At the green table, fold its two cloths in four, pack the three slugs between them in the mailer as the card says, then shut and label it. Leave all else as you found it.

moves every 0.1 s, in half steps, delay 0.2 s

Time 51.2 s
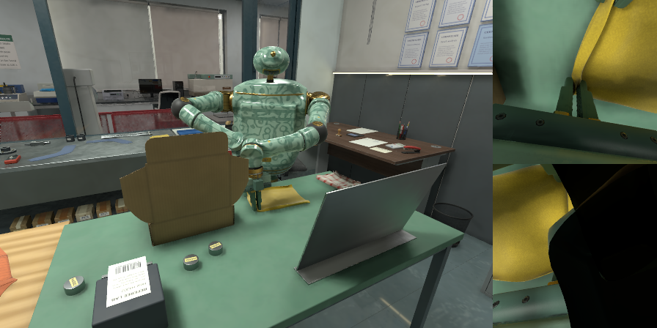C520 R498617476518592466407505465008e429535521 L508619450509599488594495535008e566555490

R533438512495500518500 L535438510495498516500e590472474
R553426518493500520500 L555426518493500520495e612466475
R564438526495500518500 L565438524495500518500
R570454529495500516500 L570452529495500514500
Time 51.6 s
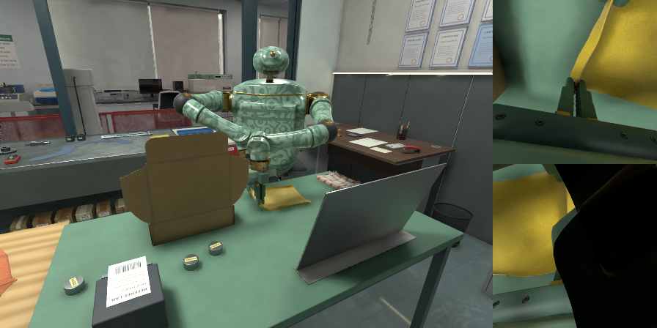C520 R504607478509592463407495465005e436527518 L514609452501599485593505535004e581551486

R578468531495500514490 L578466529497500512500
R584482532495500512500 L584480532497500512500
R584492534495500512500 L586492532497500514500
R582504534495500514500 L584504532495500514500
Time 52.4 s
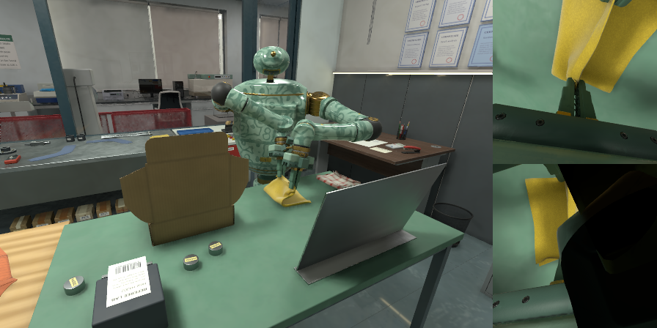C520 R537604491491589456410474466004e479521512 L546605465481596478590526534004e625553497

R531554514495500512524e554564506 L531554512495500514524
R516536507497500508500e524554502 L516536507
R504514502
hold
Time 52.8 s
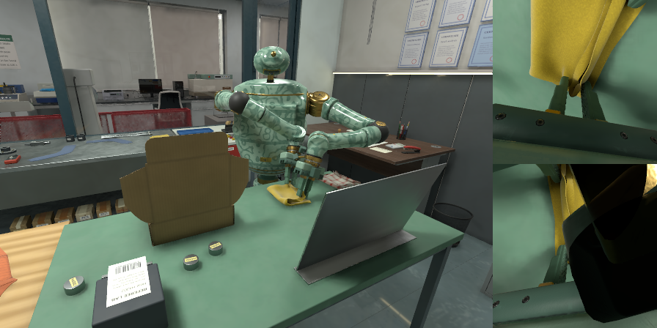C520 R544614493483587454412465467028e491531513 L554616468473593475588535533028e635558506

hold
hold
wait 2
R498498500
R496498500 L498500500
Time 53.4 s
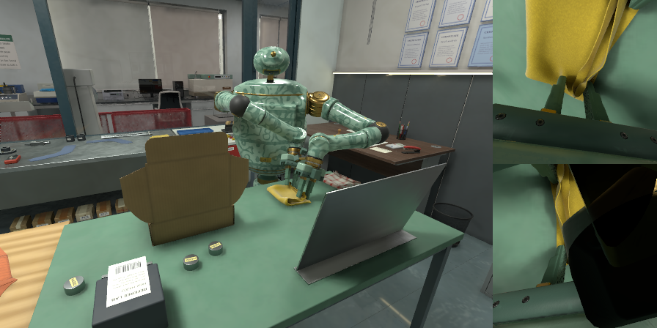C520 R544614494483587454412465467028e491531513 L554615468473593475588534533028e636558506

hold
hold
hold
R506502502505500484500 L504500502505500486500
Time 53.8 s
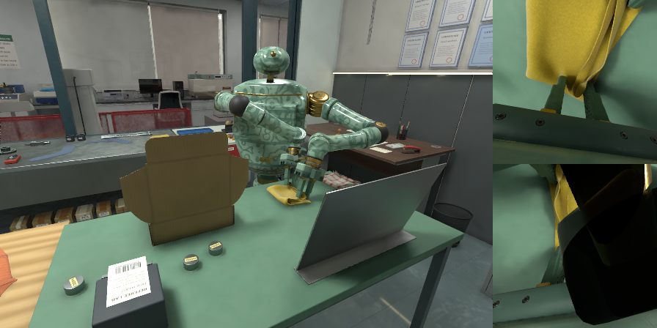C520 R544614493483587454412465467028e490531513 L553616467473593475588534533028e635558506

R510502503510500471500 L508502505510500473500
R514502505512500467500 L512504507512500467500
R520502507512500469500 L520502507512500467500
R529500512510500473500 L529500510510500471500
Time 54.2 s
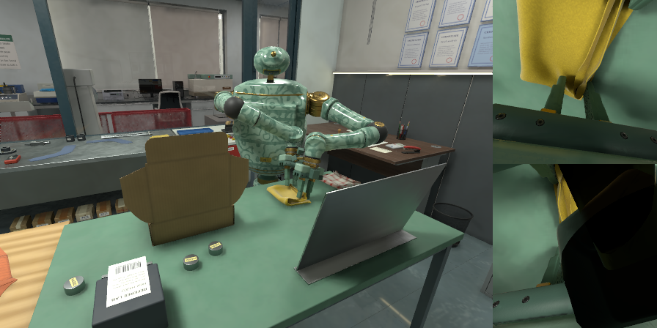C520 R545614494497591459408481465028e482534511 L555616468487597480592519534028e630556501

R531500512508500476500 L531500512508500476500
R523508510505500484500 L523508510505498486500
R512514507 L514514507505500492500
R504510502 L506512504502500496500
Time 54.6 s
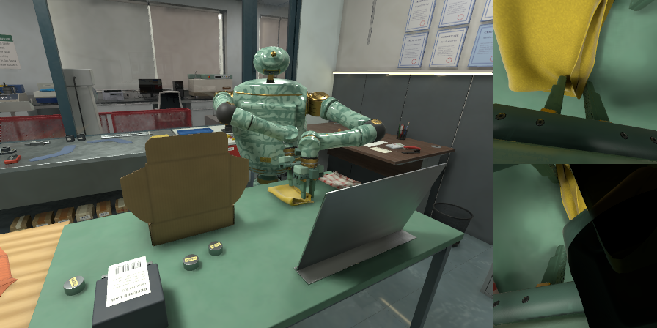C520 R551615496512593464406499465028e477540511 L560617470503599486593502535028e627554498

L502504502
hold
hold
R496460502 L504462502500498500500
R484422499502502498500e472454496 L510428505500494500500
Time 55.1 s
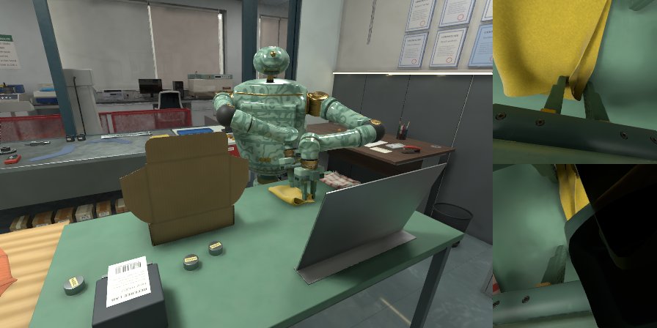C520 R551617496513593464406499465028e477541511 L561618470505599487594500535028e627554498

R450420495502508498500e442452496 L519432509500484500500
R416444492504514500500e420462501 L529462518502472502503
R397460489504518500500e405468506 L535480520504464502500
R391464489504518500500 L539486519504462502500
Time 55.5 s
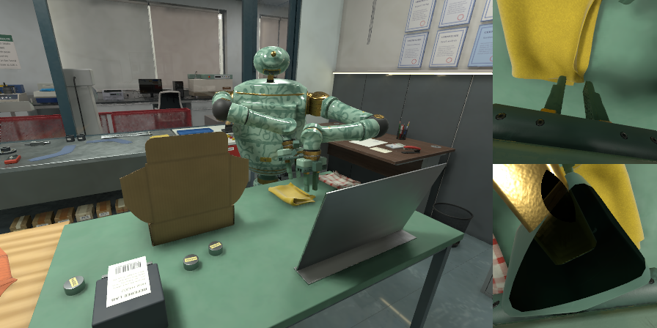C520 R545604496513593465405501468028e467532510 L564607472505599487590501543029e631547499

R388464491504518500500 L541490521504462502500
R388464491506518500500 L541488521504464502500
R388464491506518500500 L539488523504464502500
R389464489504518500500 L539488523504462502504
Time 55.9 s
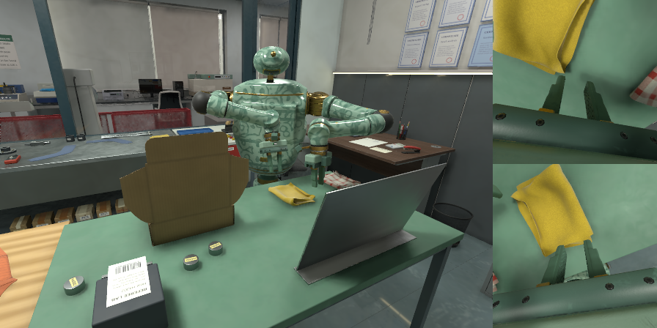C520 R522596494509594466402503481028e445526514 L572604476506599491575501566031e638544504

R389464489504520500500 L541490521504462502500
R388466491506520500500e412486556 L541490521502462502500
R390466497506518500500 L539490521502462502500
R390468503504518500504 L539488521504462502500
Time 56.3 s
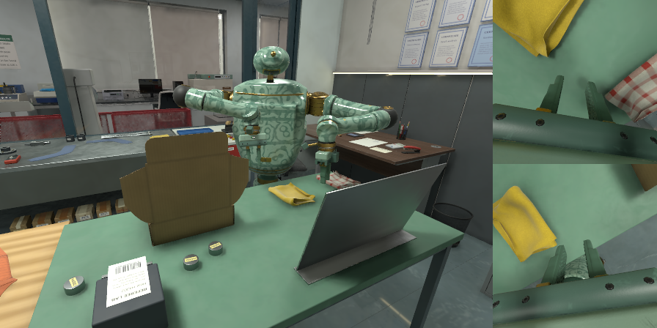C520 R499588491506595468400504494028e425521525 L581602481506600495554501584035e645541511

R391468511504518502500 L541488521504464502500
R391470519506518502509 L541490523504464502504
R392472529506518500500 L539490521504462502500
R393476535504518500506 L539488521504462502500
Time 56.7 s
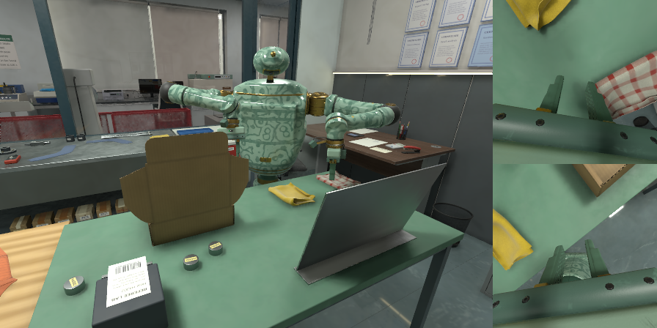C520 R477582492502596471400505507037e409519540 L589600485505600498530501596036e651539519

R393478543504518500500 L539488521502462502500
R395478547506518500505 L539490521502462502500
R396476549506518500500 L539490521504464502500
R394476549506518502506 L539488521504464502504
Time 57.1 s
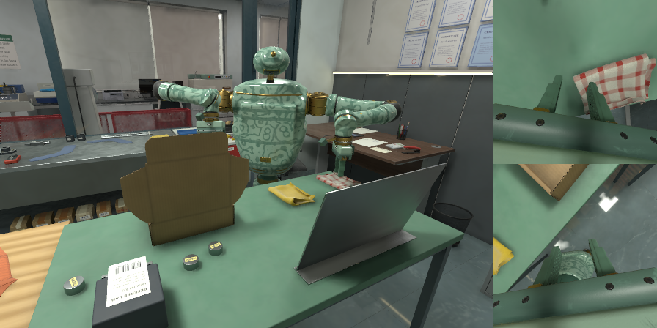C520 R455577500500596473402506519048e397520561 L597598489503600501502499600039e657537528

R394478549506518502500 L539488521504462502500
R394478551506518500506 L539490521504462502500
R394478551504518500500 L539490521504462502500
R403480548504518500500 L537490519502466502500
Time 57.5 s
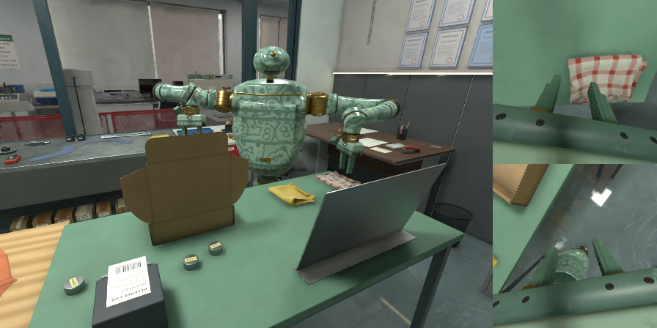C520 R433572510498597477405505532060e391525583 L605595494500600503474497597043e661535538

R438488532 L523494512502478500500
L510498505
hold
hold
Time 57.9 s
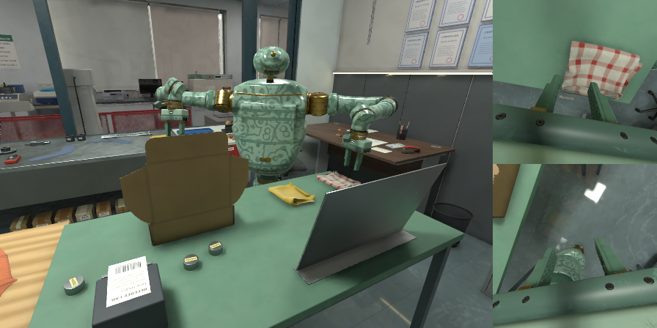C520 R417569518497598479409506540060e391530594 L611594497498600504456495589043e663534545

L502538504500502500500
L504574506500504500500
L504584504
L502572504498502502500
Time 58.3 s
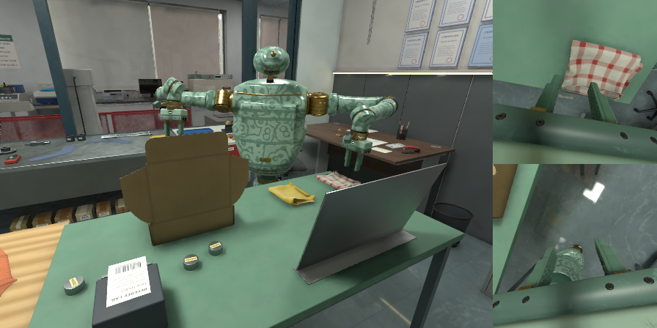C520 R417569518496598479409505540060e391530594 L611599497498600505456495590043e663535544

L500556504
L500546502
L500540500
L500536500
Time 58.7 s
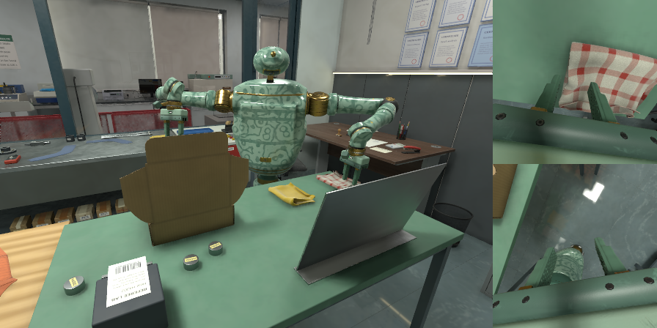C520 R417569518496598479409505540060e391530594 L612613498498600505458495590043e662536542

L500522502
hold
hold
L502506500
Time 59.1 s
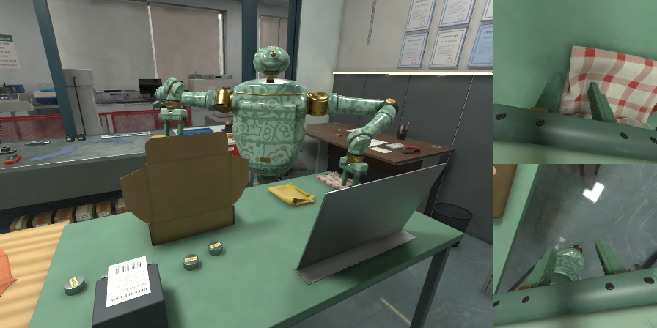C520 R417569518496598479409505540060e391530594 L612619498498600504458495591043e662537541

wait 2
L502506502500500500491
L500506506
L497504510502500500480
L497504512
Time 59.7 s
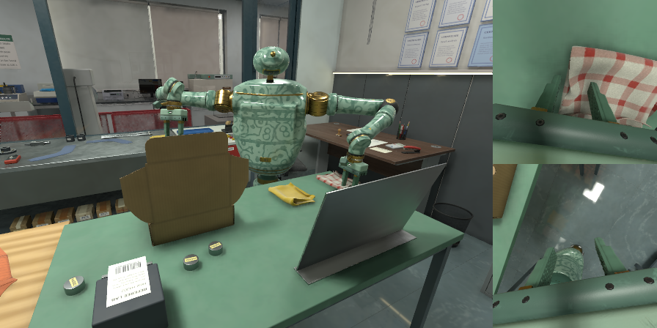C520 R417569518496598479409505540060e391530594 L612619498497600505458495591034e662537541

L497504512500500500490
L495504516
L495504514502500500494
L495504514502500500494
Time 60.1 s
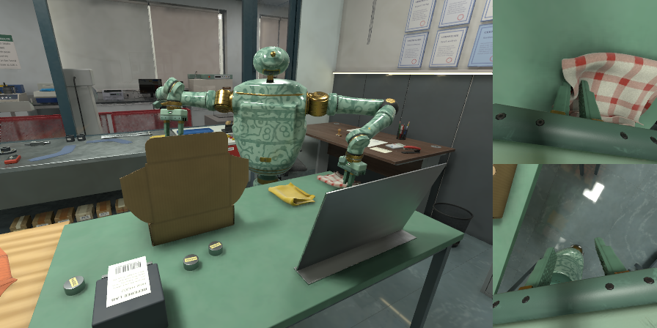C520 R417569518496598479409505540060e391530594 L611618500497600505458494590013e662537542

L495504514
L497504512502500500500
hold
hold
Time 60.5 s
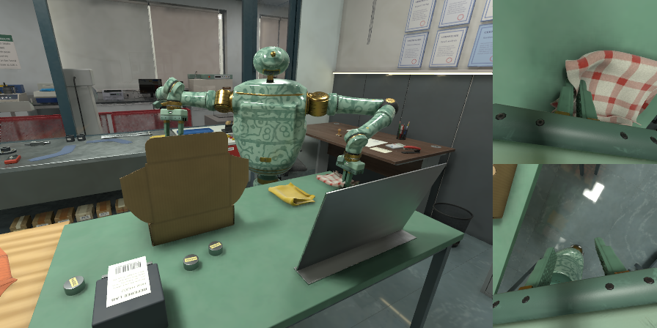C520 R417569518496598479409505540060e391530594 L610618502497600506458494590006e662537542

hold
L497466508508500503500
L495428516514498505500
L493406522518492505500
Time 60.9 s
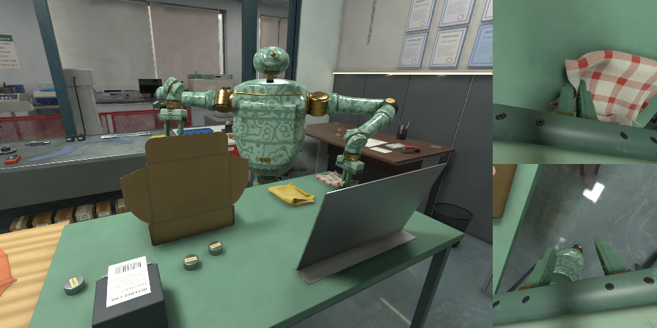C520 R417569518496598479409505540060e391530594 L609616503496600508458491590005e663536543

L490404527522486505500
L486404527526478506500
L484406525526472504500
L477412518520470501500
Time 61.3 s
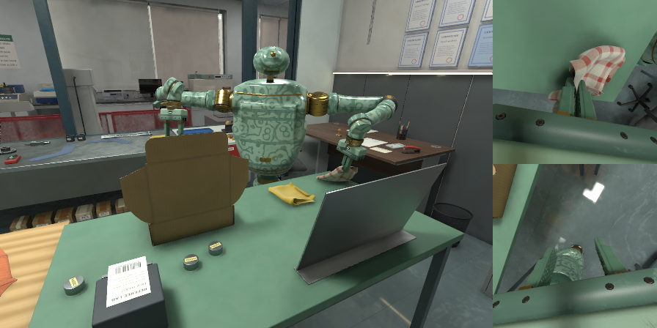C520 R417569518496598479409505540060e391530594 L607596508490597521449477583005e663534546

L466420506514470497500
L451428491506470494500
L442436474499468492500
L432444463493466489500e471496418
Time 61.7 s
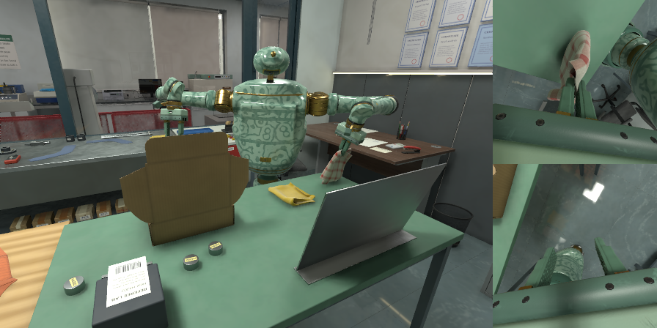C520 R417569518496598479409505540060e391530594 L600580509486595528432470567005e662533541

L427450457489466487500e458484407
L423450453485468487500
L423452453485468487500
L425452453485466487500
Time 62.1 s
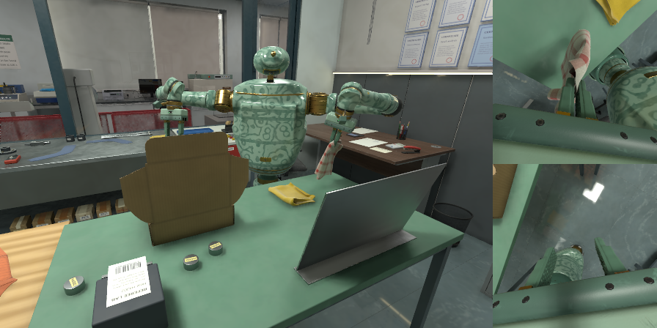C520 R417569518496598479409504540060e391530594 L585569500489598517416482551005e654531522

L427452453485466487500
L425450453483466487500
L431454457485468487500
L456470473491480491500
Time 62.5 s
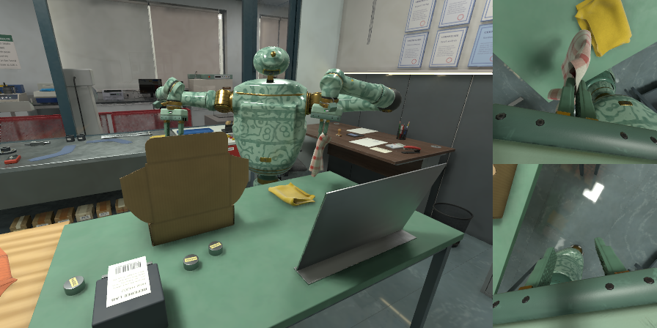C520 R417569518496598479409504540060e391530594 L569559490497600505405496530005e638521505

hold
L502500500498500502500
hold
hold
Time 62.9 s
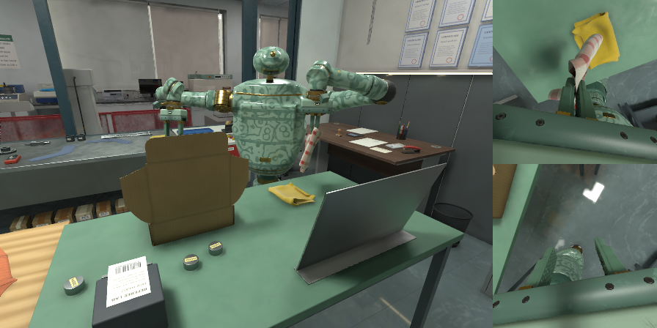C520 R417569518496598479409505540060e391530594 L564555486500600500402500521005e632516501

hold
B501499500
B503497502
B506493505
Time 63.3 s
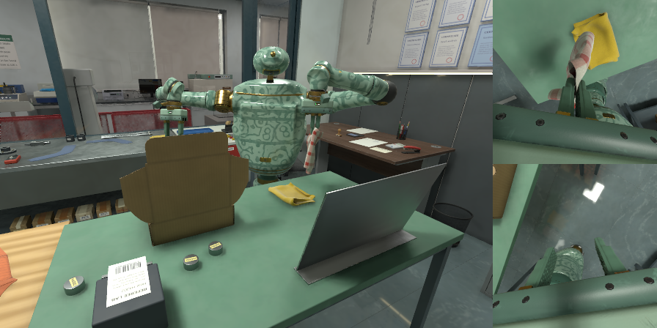C520 R417569518496598479409505540060e391530594 L564555486500600500402500521005e632517501

B509489508
B512485510
L498498500 B516482512
B519478514
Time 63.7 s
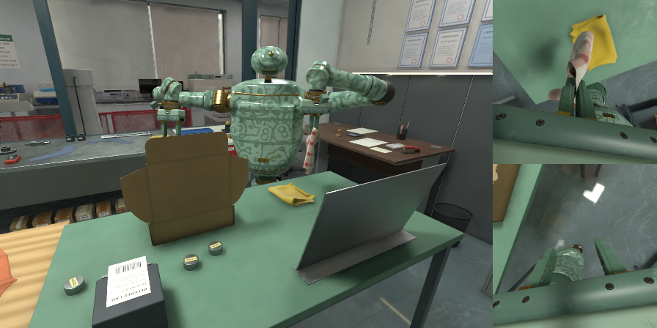C520 R414569513496598479408505539060e386530588 L561555484500600500402500519005e629517501

B522475517
R498500500 B524473519
B526470520
B528468521
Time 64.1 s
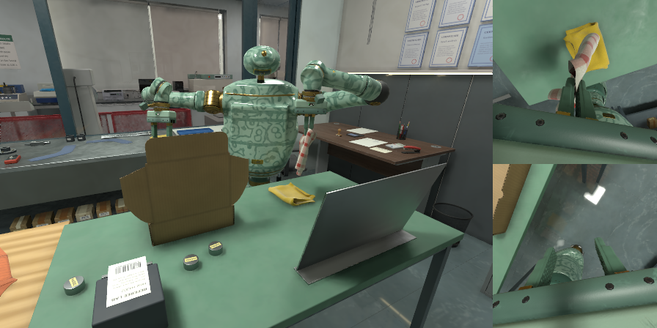C520 R405569499497598479406505533060e374530575 L553555478500600500401500514005e621516499

B529467523
B530466524
B531465524
B531464524
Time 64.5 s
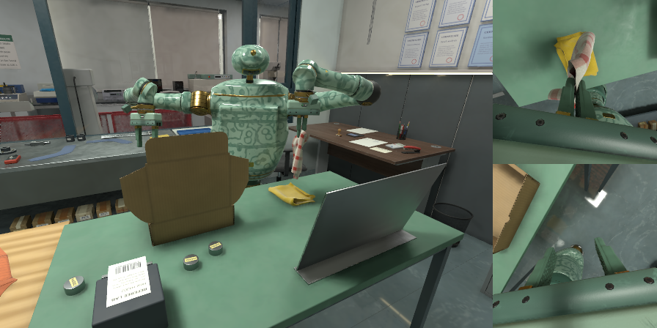C520 R396569484499598479404505528060e360530555 L546555472500600500400500508005e611516496

B531464523
B530465523
B529467522
B528469522
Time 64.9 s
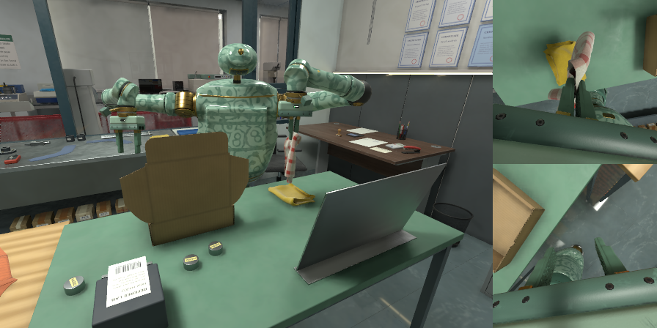C520 R386569462500598479402505520060e346530534 L536555462500600500400500501005e601516492

B526471520
B523473518
B521475516
B518479515
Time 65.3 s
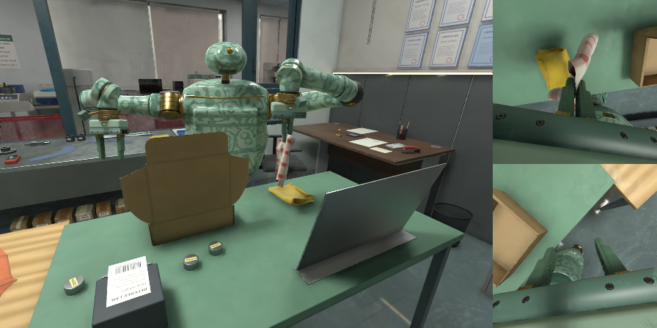C520 R380569446501598479401505515060e335530515 L530555454500600500400500495005e592516488

B515482512
B512486509
B509490507
B506494505
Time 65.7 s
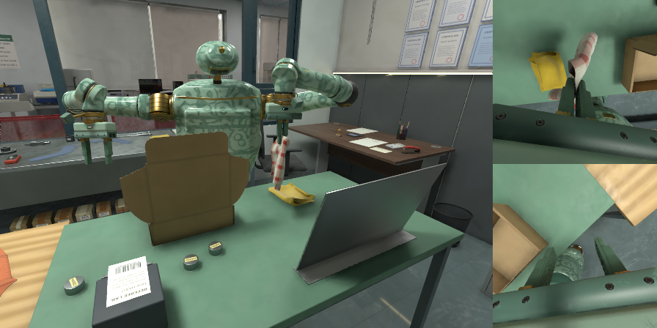C520 R377569438502598479401505512060e329530503 L526555450500600500400500492005e587516485

hold
hold
hold
hold
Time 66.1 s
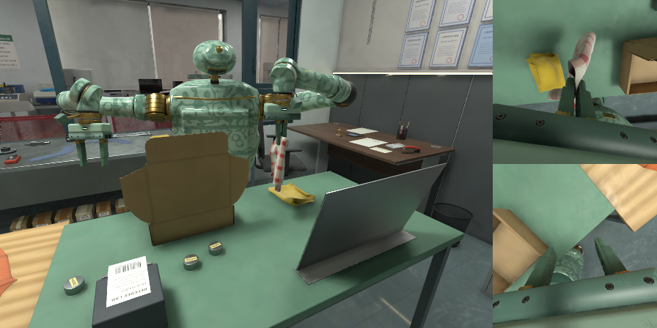C520 R376569435502598479401505511060e328530500 L526555449500600500400500491005e586516485

hold
hold
hold
hold
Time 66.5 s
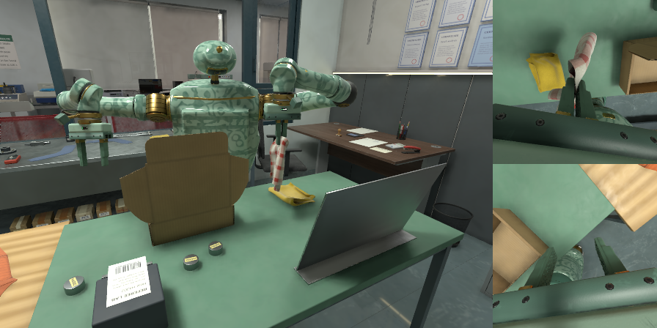C520 R376569436502598479401505511060e328530500 L526555449500600500400500491005e586516485

hold
hold
hold
hold
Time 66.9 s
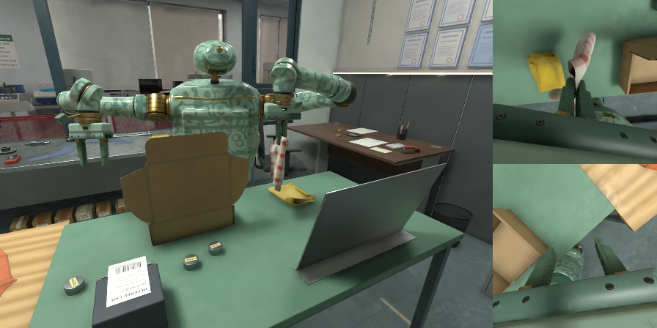C520 R376569436502598479401505511060e328530500 L526555449500600500400500491005e586516485

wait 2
L455500515498490504500
L408502528498480506500
L386504530495476508500
L386504522495476508500
L389504507497478508500e426486439
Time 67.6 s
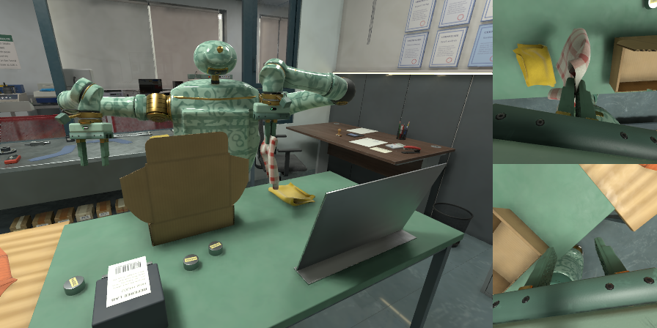C520 R376569436502598479401505511060e328530500 L511556453497600498402497480005e579512478

L391504489497482508500
L390506471497486508500
L391506459498488506500
L393506453498490506500
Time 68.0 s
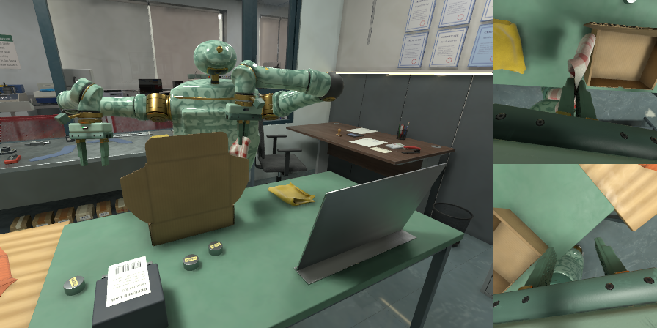C520 R376569436502598479401504511060e328530500 L488557451493600495406492467005e562509466

L393506451498490506500e402506461
L393510451498490506500e404518466
L393516451498492506500
L395520451498496506500
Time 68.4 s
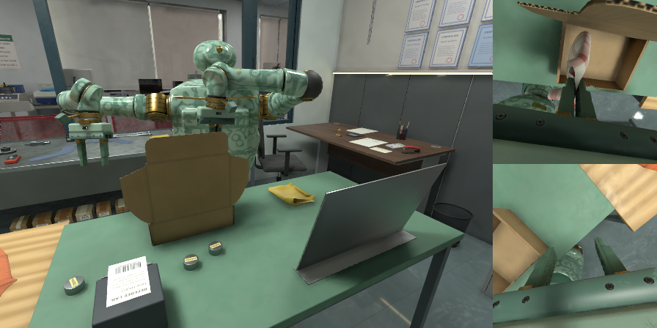C520 R376569436502598479401504511060e328530500 L466559441491599494409490460005e541510457

L395524453497498508500
L395528453497498508500
L399532455497498508500
L410540460
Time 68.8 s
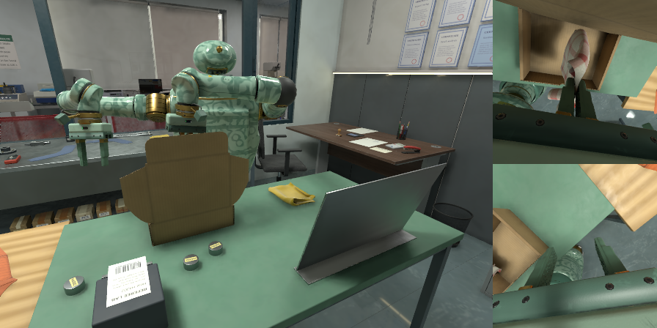C520 R376569436502598479401504511060e328530500 L444564431488599494410487458005e519515454

L428548467498500506500
L461562481
L494574496
L523578510498500500500
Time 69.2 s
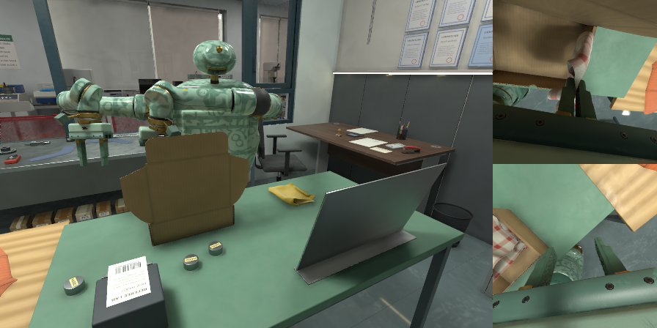C520 R376569436502598479401505511060e328530500 L429576424485599494411484458005e504524455

L541574517498500498500e543544485
L554568526498500494500
L564562530499500490500
L568558531499498490500
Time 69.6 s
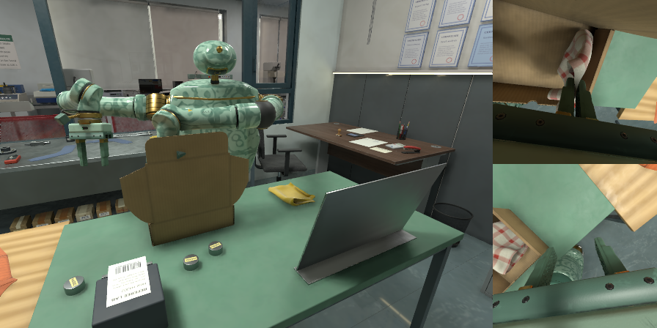C520 R376569436502598479401505511060e328530500 L437590427488599493410486458005e512533452

L568560531501498488500
L566564530501500488500
L564564530501500486500
L564564530501500486500
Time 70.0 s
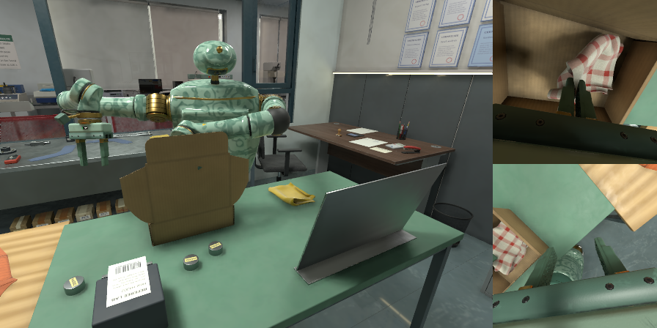C520 R376569436502598479401505511060e328530500 L451603434495600492410492458005e523537451

L560560528501498488525
L539538517501498492500
L514514507500500496500
hold
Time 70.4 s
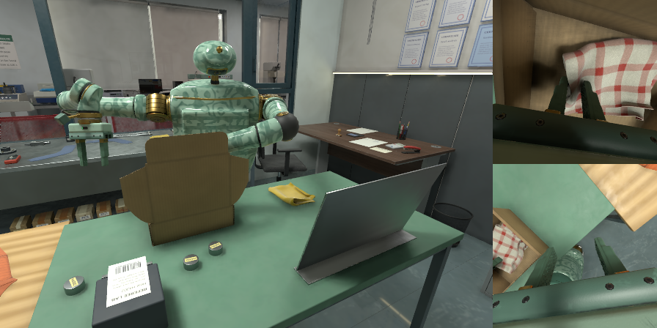C520 R376569436502598479401505511060e328530500 L462615439503600492410499457030e529541452

hold
hold
R504522464500506500503 L500454500
R509546428500514502504 L502410502500500500503e510442499
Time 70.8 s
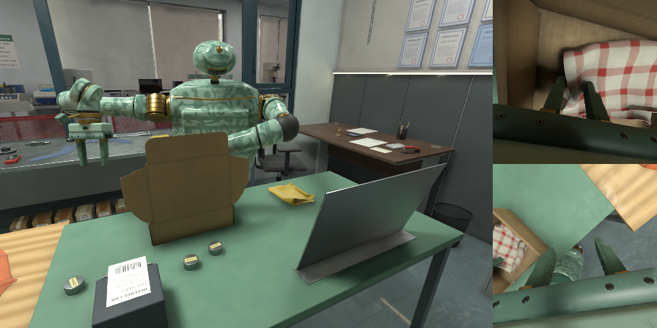C520 R376569436502598479401505511060e328530500 L462615439504600492409500457030e529541452

R510558412500518502500 L512400505500506500500e520436501
R512556413498518502500 L523416512502512500507e530444506
R512552411498518502500 L539438521502520500500e545460509
R514548411498516502503 L556462530502528500509e563480512
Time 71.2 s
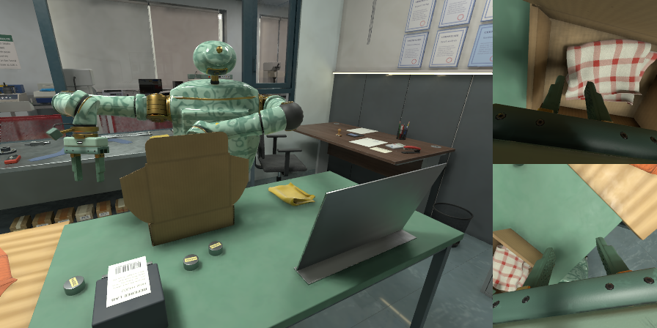C520 R378580419499598480402503522064e333526486 L464597440503600492408500461040e533529452

R516546409498516502500 L570482537502534500500e579500515
R518538405496518502500 L576490539502538500508e585512520
R519528403496518502500 L577494541502538502500e588512528
R521522401496518502500 L578494539502538502507e588512534
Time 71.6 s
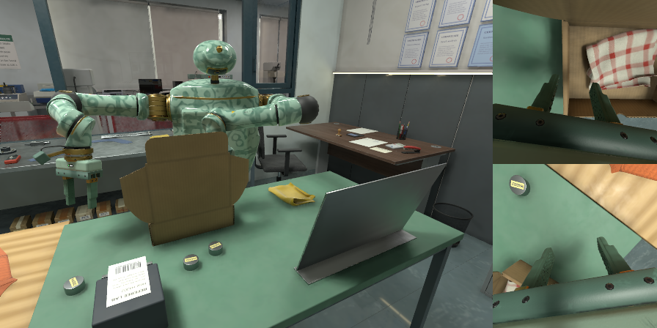C520 R381589400494598480406502534067e343526470 L477592447500600492401499483057e548528455

R523516399498516502500 L576494529502538502500
R525514401498516502500 L573498519500538502503
R531516404496518502500 L568498503496538504500
R536526412496518502500 L565498490493538508500
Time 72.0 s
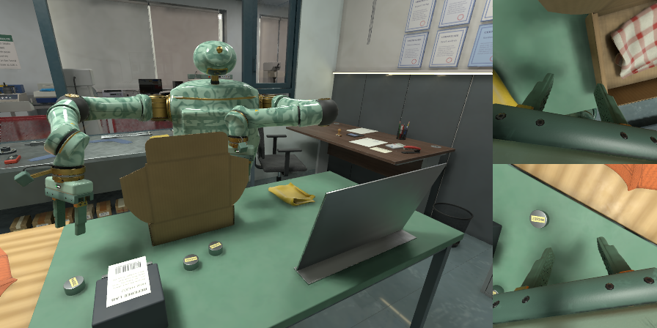C520 R385593379491598480411500545067e360529454 L493591453496600493401497510067e566531463

R547542431498518502500 L560500474491536509500
R553552451498516502500 L555502460487534509500
R538538474 L548504447487534511500
R515514491 L540504441487534511500
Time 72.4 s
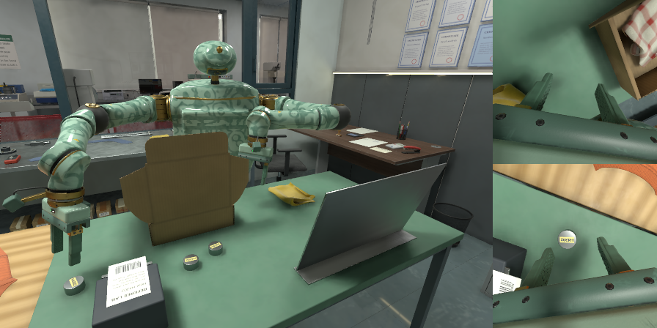C520 R394601364487597481417500556067e382536443 L506591448487599488407492537067e581537476

R500500498498502500500 L528506436487534511500
L519508433487536509500
L509510426489536507500
L499512424491536507500
